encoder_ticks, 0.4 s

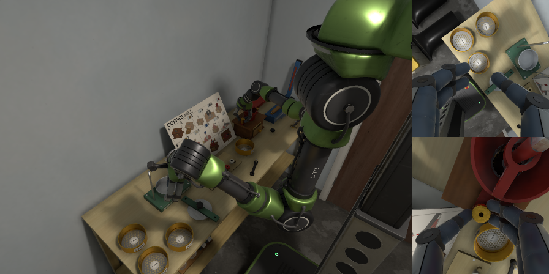R joints 18 15 75 29 -60 119, 617 -361 929, 9 -13 -99, -85 -53 -1, 18, tips 0 -19 147, 12 17 148, -12 17 148. L joints 42 -5 138 45 -104 115, 401 396 1157, 26 15 -95, 75 -65 10, 30, tips 0 24 146, 12 -23 147, -12 -23 147. Torso joints 791. Base. Camera -14 707 1765, 51 -59 -62, -76 -65 -1
2254,2223,2906,2378,1362,3400,18,0,-19,147,12,17,148,-12,17,148,2529,1990,3621,2559,869,3352,30,0,24,146,12,-23,147,-12,-23,147,791,0,0,2048

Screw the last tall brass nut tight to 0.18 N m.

2255,2223,2907,2379,1362,3399,1,0,10,130,12,-7,136,-12,-4,138,2530,1990,3622,2559,869,3352,30,0,25,146,12,-23,146,-12,-23,147,791,0,0,2048
